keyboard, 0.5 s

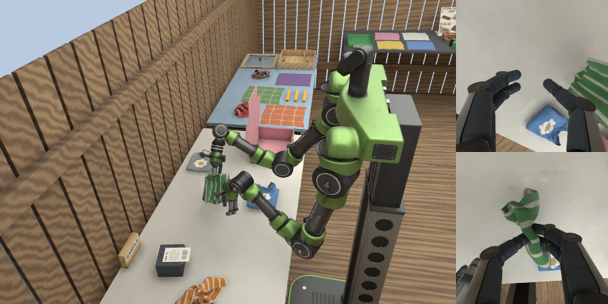R -134 1097 1396, -9 100 2, 25 0 97, 0, tips 0 -7 142, 12 7 144, -12 9 145. L -81 1137 1206, -21 98 5, -42 -14 90, 36, tips 0 27 145, 12 -26 146, -12 -26 146. Base. Camera 1299, -4 56 82, 100 7 0

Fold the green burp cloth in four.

-
